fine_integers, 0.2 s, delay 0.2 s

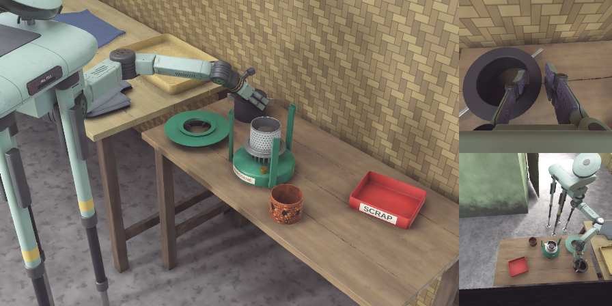R 852 -401 831, 62 -37 -69, -48 -88 3, 35. Base. Camera -887 -1108 1901, 74 35 -58, 44 -90 2
85151,-40087,83067,26192,-6526,11062,3531,0,0,0

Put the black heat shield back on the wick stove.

85151,-40087,82767,26179,-6538,11071,1211,0,16,1
